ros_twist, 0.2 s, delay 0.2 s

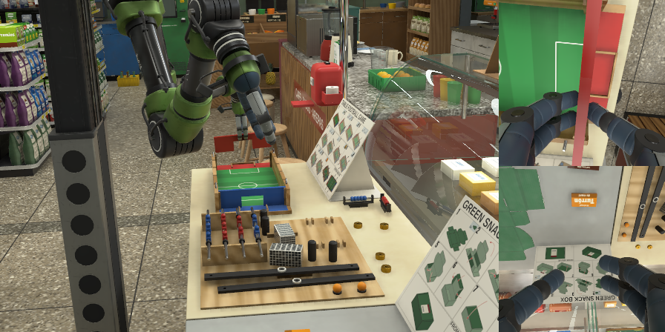R 345 -664 1280, 35 2 -94, -6 100 0, 36, tips 0 -27 145, 12 26 147, -12 26 147. L 378 554 948, 6 -4 -100, 1 100 -4, 4, tips 0 12 144, 12 -10 146, -12 -10 146. Base. Camera 234 -1723 1559, 7 95 -31, 100 -8 -4

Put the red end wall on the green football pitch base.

right_twist: {linear: {x: 0.000, y: -0.002, z: -0.001}, angular: {x: 0.00, y: 0.00, z: 0.00}}
right_gripper: {position: 0.035}
right_thumb: {thumb_x: 0.000, thumb_y: 0.000, thumb_z: 0.000}
right_index: {index_x: 0.000, index_y: 0.000, index_z: 0.000}
right_middle: {middle_x: 0.000, middle_y: 0.000, middle_z: 0.000}
left_twist: {linear: {x: 0.001, y: 0.004, z: -0.022}, angular: {x: -0.04, y: 0.02, z: 0.00}}
left_gripper: {position: 0.000}
left_thumb: {thumb_x: 0.000, thumb_y: 0.000, thumb_z: 0.000}
left_index: {index_x: 0.000, index_y: 0.000, index_z: 0.000}
left_middle: {middle_x: 0.000, middle_y: 0.000, middle_z: 0.000}
cmd_vel: {linear: {x: 0.000, y: 0.000}, angular: {z: 0.00}}
